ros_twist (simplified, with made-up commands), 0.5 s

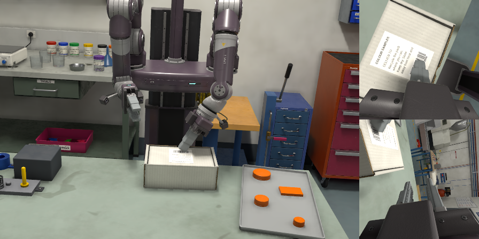R 413 -147 192, 93 27 -24, 25 0 97, 30. L 466 14 98, 9 -51 -86, -98 -18 0, 0. Base. Camera 1756 -102 657, -94 7 -34, 6 100 5

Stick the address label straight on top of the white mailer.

right_twist: {linear: {x: 0.000, y: 0.000, z: -0.001}, angular: {x: 0.00, y: 0.00, z: 0.00}}
right_gripper: {position: 0.079}
left_twist: {linear: {x: 0.007, y: 0.023, z: 0.093}, angular: {x: 0.00, y: 0.00, z: 0.00}}
left_gripper: {position: 0.040}
cmd_vel: {linear: {x: 0.000, y: 0.000}, angular: {z: 0.000}}
